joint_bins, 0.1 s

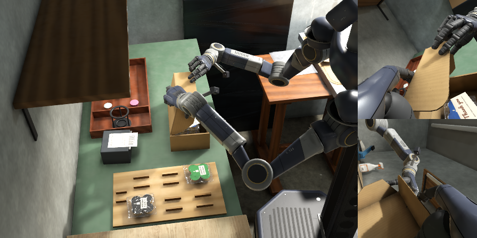R joints 53 40 -45 75 124 -72 -119, 575 -187 219, 72 63 -31, -26 65 71, 96, tips 15 -17 120, 23 97 126, 6 107 125, -9 41 66, -21 39 60. L joints 19 71 -62 71 82 -54 -14, 607 -52 209, 9 -36 -93, -55 76 -35, 96, tips 16 8 122, 23 -107 124, 6 -106 125, -10 -40 66, -21 -39 60. Torso joints 542. Base. Camera 485 1127 1250, 8 -72 -69, -100 -6 -4

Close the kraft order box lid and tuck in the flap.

129 127 128 125 129 118 121 255 128 128 128 128 132 127 128 128 128 128 128 128 128 128 128 132 118 130 133 133 132 110 255 128 128 128 128 128 128 128 128 128 128 128 128 128 128 128 128 128 128 128
